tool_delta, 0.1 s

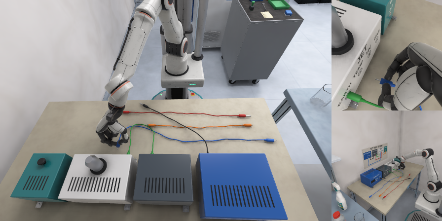R -258 669 296, 28 88 -38, -95 31 3, 0, tips 24 52 153, 27 80 156, 9 64 90, -14 61 80, -31 59 73. Base. Camera 1564, -5 81 58, 100 6 0

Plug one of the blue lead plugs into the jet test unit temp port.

R514501506499500502500t504517492i502485491m500499500r500500500l501500501 B500500500
